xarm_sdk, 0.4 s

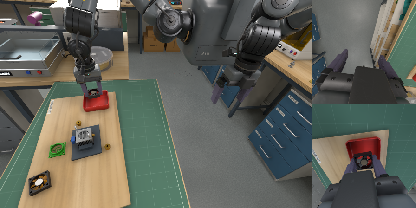R 128 -571 78, 0 0 -100, -20 98 0, 49. L 315 -58 181, 0 0 -100, 0 -100 0, 94. Base. Camera 665 -399 520, -70 15 -70, 15 99 7
right.set_servo_cartesian([128.2, -570.6, 78.0, -180.0, 0.2, -168.6])
right.set_gripper_position(442)
left.set_servo_cartesian([315.2, -58.1, 181.3, -180.0, 0.1, 0.0])
left.set_gripper_position(850)
base.move(0.0, 0.0, 0.0)

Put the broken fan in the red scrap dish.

right.set_servo_cartesian([126.3, -570.3, 69.2, -179.9, 0.1, -168.6])
right.set_gripper_position(352)
left.set_servo_cartesian([315.3, -58.2, 181.2, -180.0, 0.0, 0.0])
base.move(0.1, 0.0, 0.0)
